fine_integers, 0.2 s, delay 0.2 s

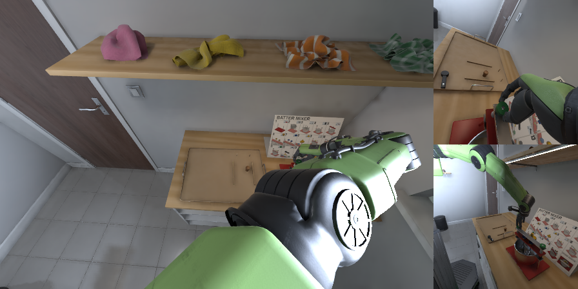R 122 -657 194, 0 1 -100, 98 21 0, 5, tips 4 33 125, 28 62 126, 6 45 69, -10 41 61. Base. Head -41 53. Camera 107 -49 875, 46 -40 -80, -65 -76 0
12221,-65749,19425,-19654,-24390,-65,527,450,3326,12454,2776,6248,12575,611,4458,6891,-990,4101,6117,0,0,0,-7128,9192

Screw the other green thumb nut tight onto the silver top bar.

12120,-65782,19411,-19665,-24382,-52,0,1895,4490,11960,1723,4927,12045,610,4459,6815,-992,4098,6126,-1,0,-4,-7114,9193
